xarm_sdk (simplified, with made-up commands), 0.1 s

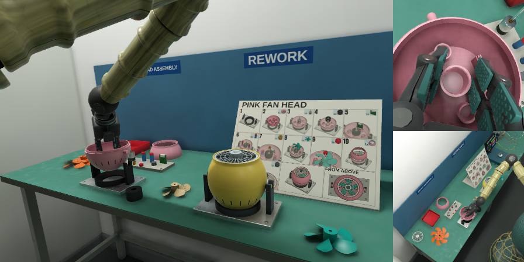R 658 147 131, 34 50 -80, 83 -55 0, 39. Base. Camera 84 -605 366, 82 53 -21, 53 -85 -7
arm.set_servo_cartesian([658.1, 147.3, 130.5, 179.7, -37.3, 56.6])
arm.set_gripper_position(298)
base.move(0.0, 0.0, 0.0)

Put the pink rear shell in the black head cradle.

arm.set_servo_cartesian([658.0, 146.7, 126.6, 179.7, -37.3, 56.5])
arm.set_gripper_position(224)
